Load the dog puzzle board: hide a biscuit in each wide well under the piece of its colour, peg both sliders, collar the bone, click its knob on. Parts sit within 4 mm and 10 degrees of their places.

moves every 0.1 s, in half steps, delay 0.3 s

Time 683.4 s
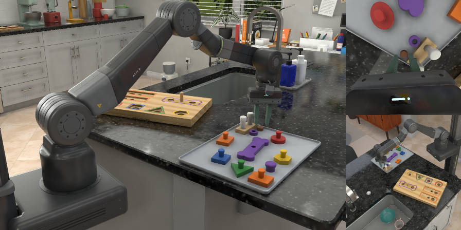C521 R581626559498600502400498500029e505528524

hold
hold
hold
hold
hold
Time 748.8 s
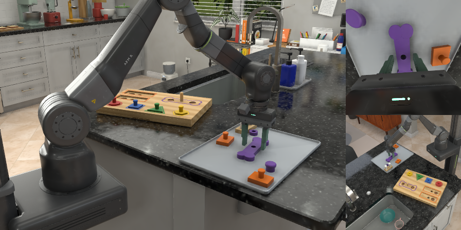C521 R566629517500600500416500554052e498508503

R498500500
R498500500500500500460
R498498500500500500460
R498498498500500500460
hold
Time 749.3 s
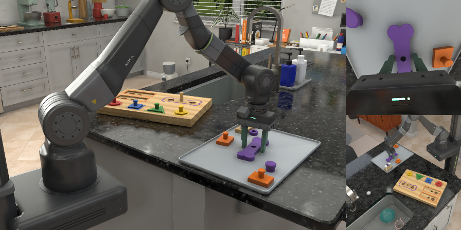C521 R566631518500600501416500554052e499509504

R498498500500500500463
hold
R498498500
R498492498
R498486498
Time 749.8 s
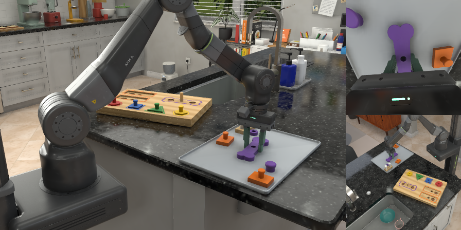C521 R566631518500600500416500554037e499509504

R498476500
R498472500
R498474500
R498482500
R498490500
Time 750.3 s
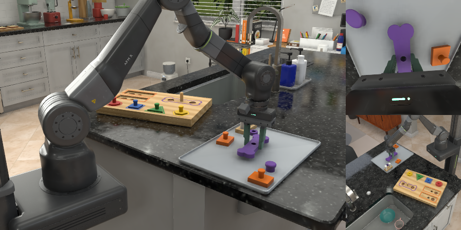C521 R566628517500600501416500554037e498508503

hold
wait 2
R496476502
R492454508500504500500
R482436529500512500500
R469430552500520500500
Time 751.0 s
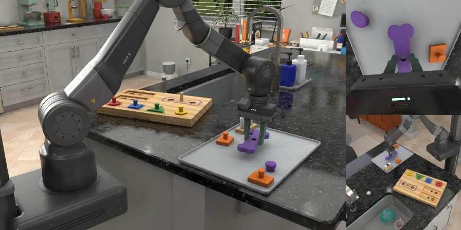C521 R566625517500600500416500554037e496506502

R458440574500528500500
R449458587500532500500
R445476593500536500500
R445488593500536500500
R445496593500536500500
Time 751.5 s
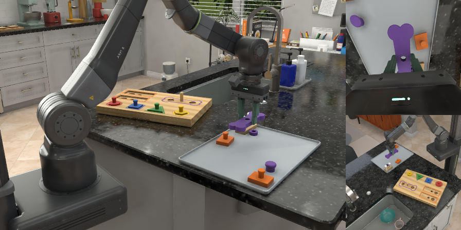C521 R560609528500600500424500565037e486499504

R445498595502538500500
R445498595502538500500
R447498593502536502500
R447498593502536502500
R445498593500538500500
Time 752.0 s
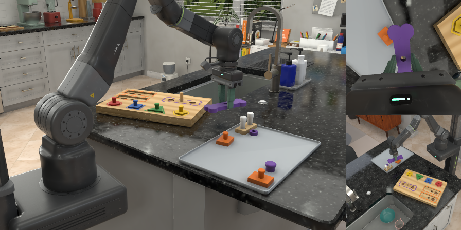C521 R545606555501600500451501587037e477498514

R445498593500538500500
R447498593502536500500
R447500593502536500500
R445500593502538500500
R445502593500538500500
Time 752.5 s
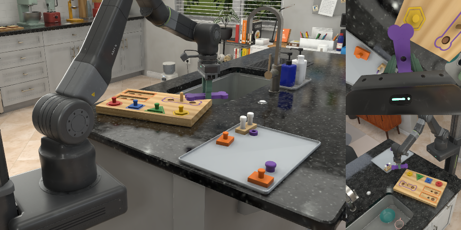C521 R531606581500600500485500599037e471502527

R447504591500536500500
R451510587502534500500
R456514577502530500500
R471518552502522500500
R483518525502512500500
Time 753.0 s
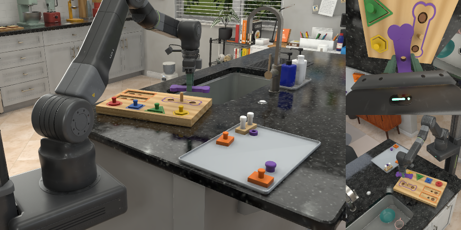C521 R516607608500600499520501598037e465510541

R494512508
R496506502500502500500
hold
hold
hold
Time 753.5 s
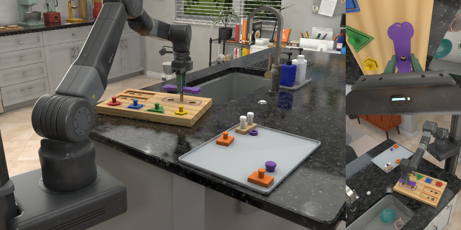C521 R509612621501600500537500593037e462517549

hold
hold
R502498494
hold
R502496496
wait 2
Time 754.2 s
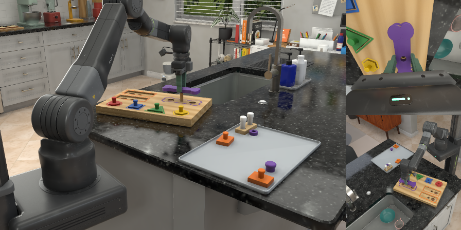C521 R509612621501600500537500593037e462518549

R500500496
R500502496
R500506498
R500510498
R500518498
R500524496
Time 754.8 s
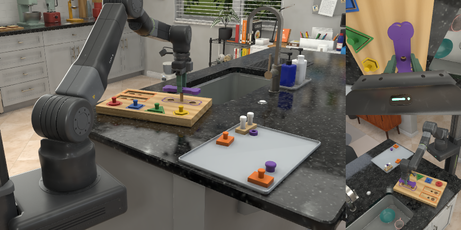C521 R509613621501600500537500593037e462518549

R500526496
R500524498
R500524498
R500524496
R500514496
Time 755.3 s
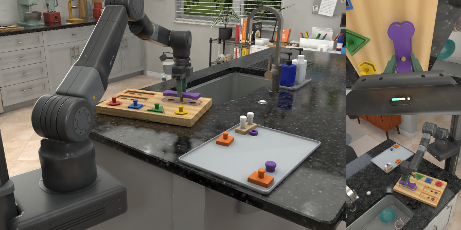C521 R509618621500600500537500593037e463520551

hold
hold
R500498498500500500510
hold
hold
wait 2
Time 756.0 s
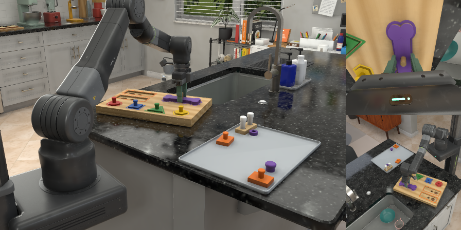C521 R510623621501600500537500593037e463522552

hold
R500486496
R500464496
R500450496
R502450492
R509458475500500500487
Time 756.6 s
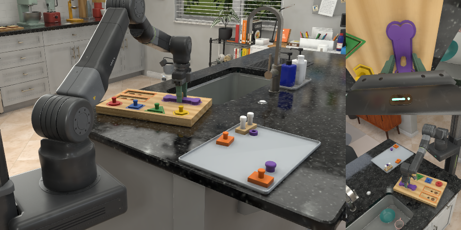C521 R510623621501600500537500593047e463522552

R519468449500498500500
R532478424500496500500
R539484406500496502500
R542490397500496500500
R542494393500494500500
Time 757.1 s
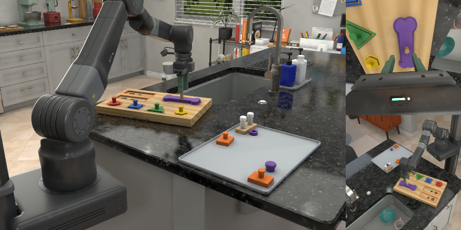C521 R512611615501600500537500593047e463514546

R540498394500494500500
R542498395500494500500
R542498395
R542498395498496500500
R542498393498494500500
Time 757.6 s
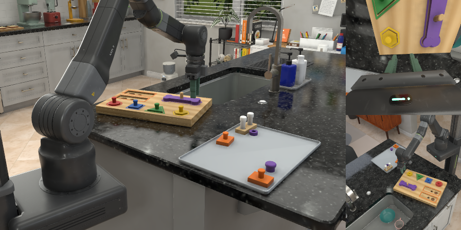C521 R523609588500600500532499595034e467503530

R542500395500494500500
R540504396500494500500
R540508396500494498500
R539518402498496498500
R535530412498496500500
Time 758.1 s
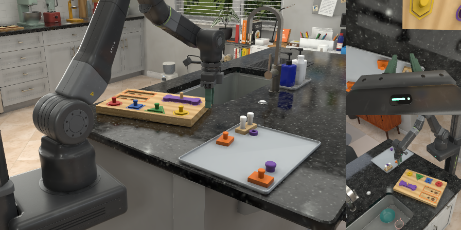C521 R535609559500600501527500596034e472497516

R526538434
R514538463
R503526486
R498512496
R498502498
